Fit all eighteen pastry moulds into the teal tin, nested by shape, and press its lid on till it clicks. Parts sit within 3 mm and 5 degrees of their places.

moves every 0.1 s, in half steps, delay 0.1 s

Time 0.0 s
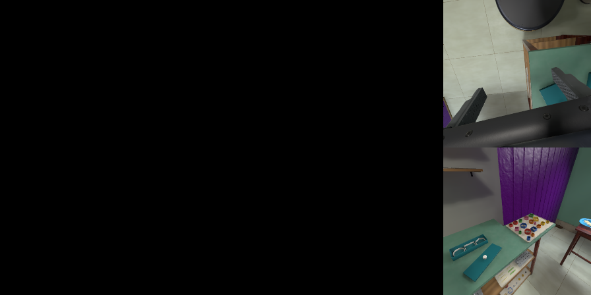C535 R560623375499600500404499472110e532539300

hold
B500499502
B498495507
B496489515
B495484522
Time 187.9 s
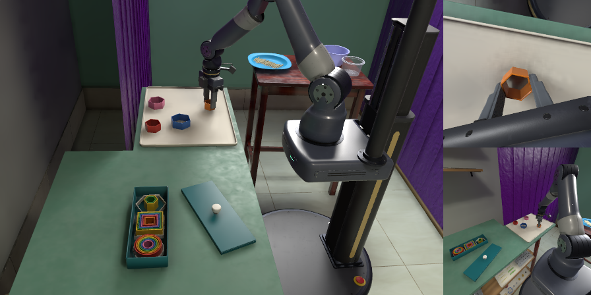C535 R499682592500600500554500416041e546560563

R490446453500502500500
R482462423
R476476406498504500500
R474486400498506500500
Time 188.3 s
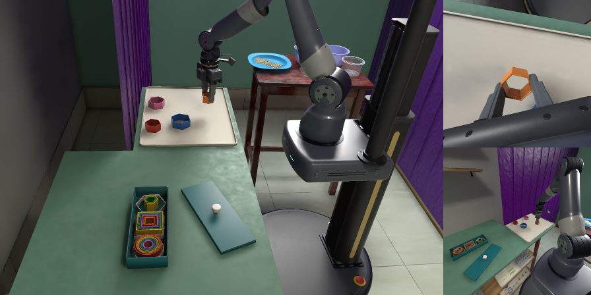C535 R497671583500600501553501415041e550554555

R474494400500506500500
R476500400498506500500
R476500400498508500500
R474498398498510500500
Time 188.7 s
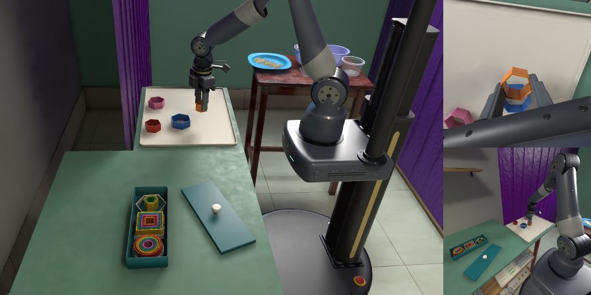C535 R491670560500600500549500413041e549552544

R474498398500510500500
R474500398500510500500
R476500400498512500500
R474500398498512502500
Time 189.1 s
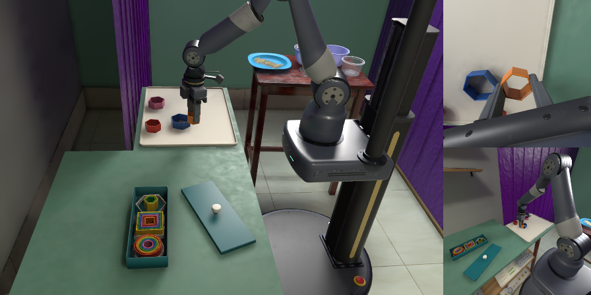C535 R486670538500600501542501409041e546553534

R474498402498512502500
R474498402498512500500
R474500400498512500500
R476500398498512500500
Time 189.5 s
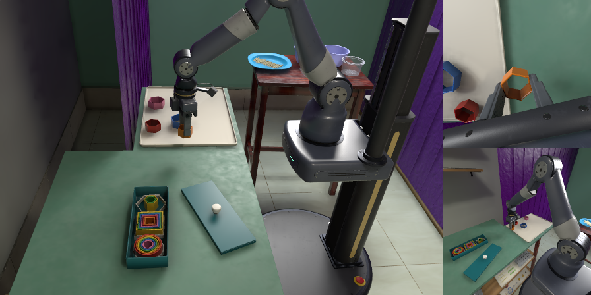C535 R480670515500600500534500406041e543556524

R476500400498512500500
R476500402500512500500
R474498402500510502500
R474498402498510502500
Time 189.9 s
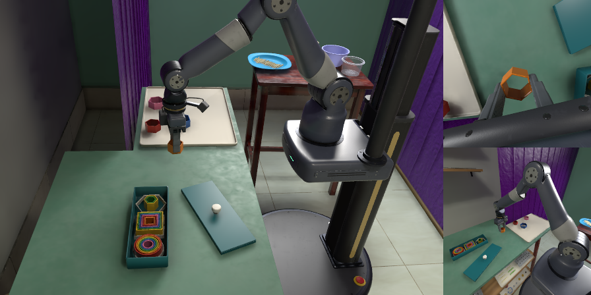C535 R474670492501600500524500403041e538561513

R476500402498510500500
R476502402498508500500
R476504402498508500500
R476510404500508500500
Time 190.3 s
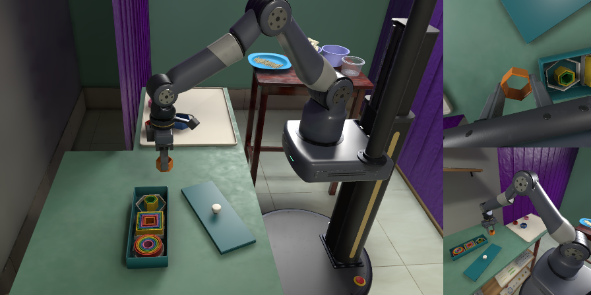C535 R469670470500600500517500402041e534569502

R479516415500506502500
R484520431498504502500
R488516455
R494512476498502500500
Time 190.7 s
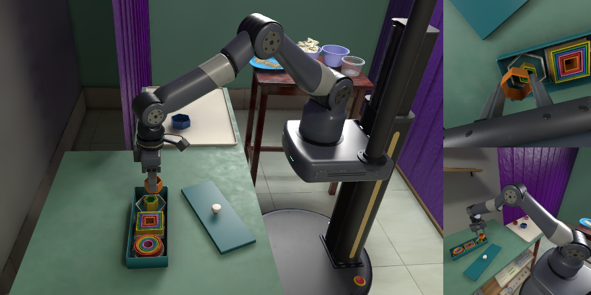C535 R464674451500600500513500401041e530581491

R499504492
hold
hold
hold
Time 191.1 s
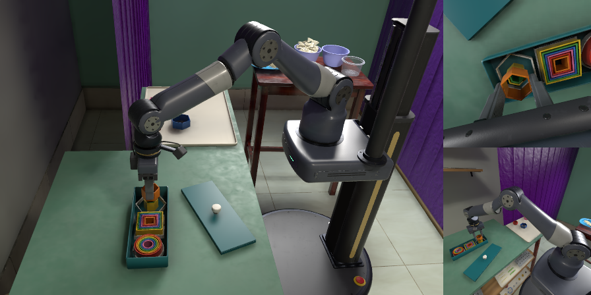C535 R463675447500600500512500401041e529584489

hold
hold
R502498504
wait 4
R500504502
R500508502
R500508502
R500506502
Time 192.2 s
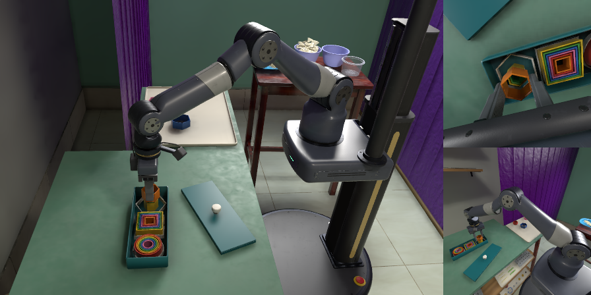C535 R463677447500600500512500401041e528584489

R502508502
R502508502
R502508502
R502508502
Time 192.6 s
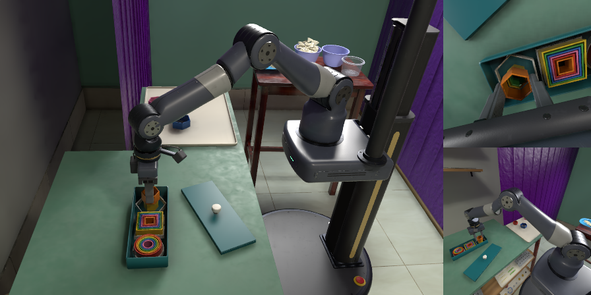C535 R463679447500600500512500401041e528585489

R502508502
R502508502
R502508502
R502508502
